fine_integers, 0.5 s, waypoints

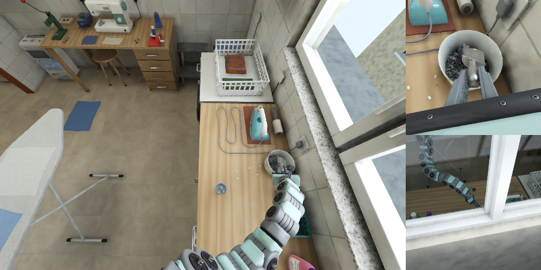R 693 -215 129, 67 1 -74, 38 -86 34, 21. Base. Camera 274 34 973, 39 24 -89, 53 -85 0
69279,-21516,12851,26682,7399,10312,2097,0,0,0

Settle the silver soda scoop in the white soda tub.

70042,-21399,11280,26771,7348,10181,39,-10,10,1
